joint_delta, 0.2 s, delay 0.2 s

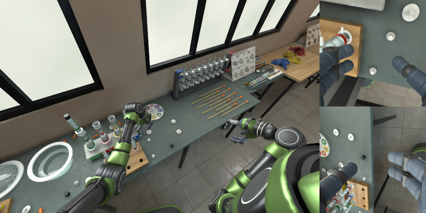R joints 59 4 134 68 -104 136, 390 -433 1108, 37 17 -91, -83 -38 -41, 41, tips 0 -29 145, 12 28 147, -12 28 147. L joints -19 28 74 24 -83 134, 609 0 919, -10 13 -99, 38 -91 -16, 51, tips 0 35 145, 12 -33 146, -12 -33 146. Torso joints 687. Base. Camera 112 -17 1691, 66 -12 -74, -18 -98 0

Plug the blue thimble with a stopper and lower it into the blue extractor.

R500500500500500500501t500499500i500500500m500500500 L471475379502714516501t500500500i500499500m500499500 B500500500
